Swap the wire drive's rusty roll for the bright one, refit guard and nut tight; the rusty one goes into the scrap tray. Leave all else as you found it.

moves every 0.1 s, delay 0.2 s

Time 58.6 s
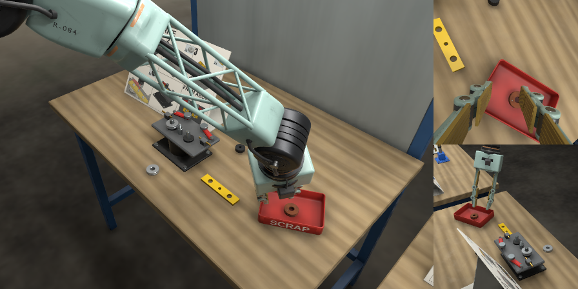C542 R533678401511594531591478536053e432529363

R459496507475457495500
R461497509475457497508
R462499509476456498500
R463500511477455499500
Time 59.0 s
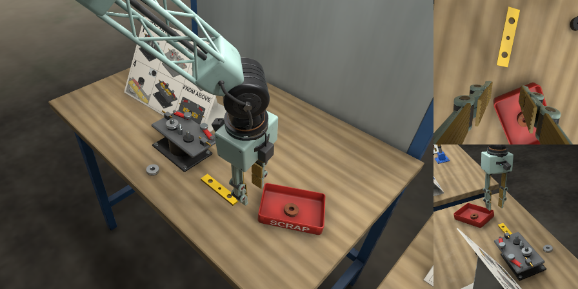C542 R518676404510599507553489584053e421517378

R464501511477455501500
R464502513477456502500
R464502514478456502500
R465501514479455503500
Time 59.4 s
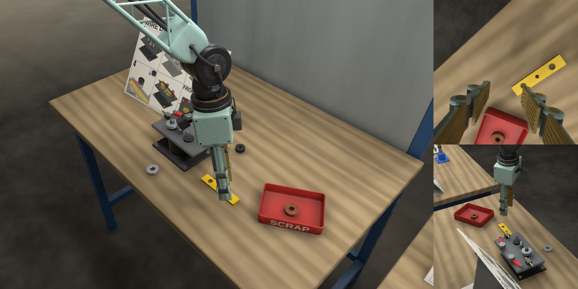C542 R500677409517597481480522596061e411511393

R465503514479455505500
R466504515480456505500
R466503516481456506500
R466503516481456507500
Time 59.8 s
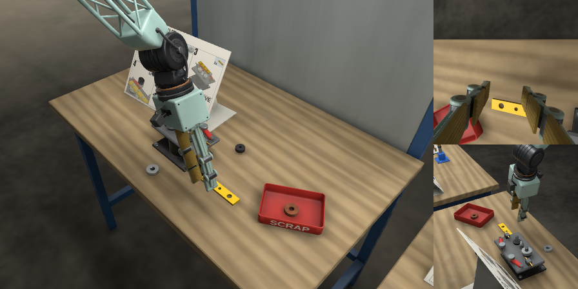C542 R487678415528591470430540559061e401507406

R467505516481456507500
R467505518482456507500
R468504519482456507500
R468505520482456507500
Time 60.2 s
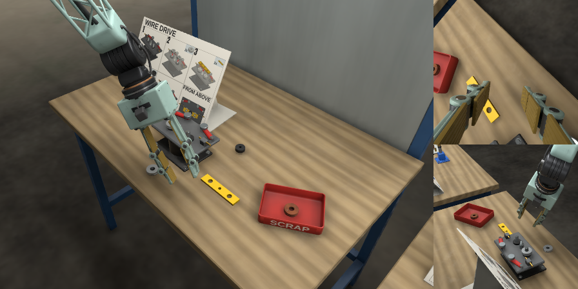C542 R473679423541586469409540488061e391504416

R467505522483457508500
R467506524484457508500
R469507526485457507500
R471507527486460506500
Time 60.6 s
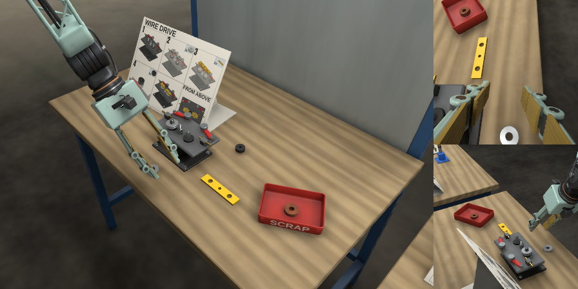C542 R459681432551583478437519425061e382501423

R478507522490470505500
R486506515494480504500
R494504507497490503500
hold
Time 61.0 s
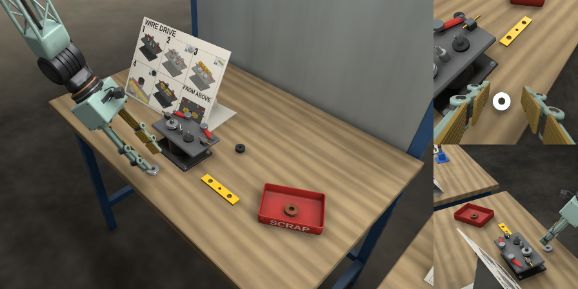C542 R448684442554583489481500402061e378501428

R501500500
hold
R501501500501500500492
R503510499
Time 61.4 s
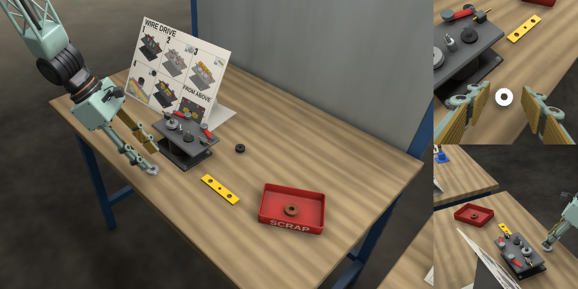C542 R448684443554584490481500402061e378501427

R505520499
R507523500
R505518499
R502510499
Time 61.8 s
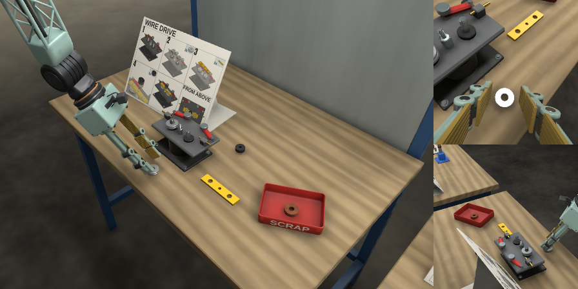C542 R451691442554584490481500402053e383506430

hold
hold
R500500500500500501460
R500501500500500501460
